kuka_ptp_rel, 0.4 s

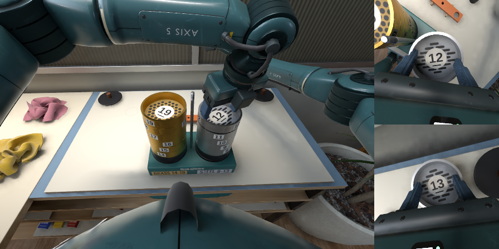R joints 83 24 -99 44 -98 49 26, 725 -250 45, 50 1 -87, 1 -100 -1, 66. L joints 109 -4 -92 90 -87 93 115, 399 -94 215, 27 10 -96, 37 -93 0, 77. Torso joints 313. Base. Head -2 47. Camera 109 -3 480, 68 -2 -73, -3 -100 0

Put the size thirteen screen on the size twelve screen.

R: PTP_REL {A1 -0.23, A2 -0.10, A3 -0.02, A4 -0.15, A5 -0.04, A6 -0.22, A7 0.01}
R: GRIP(80.8)
L: PTP_REL {A1 -0.24, A2 -0.12, A3 -0.25, A4 -0.04, A5 -0.22, A6 -0.23, A7 0.07}
L: GRIP(80.7)
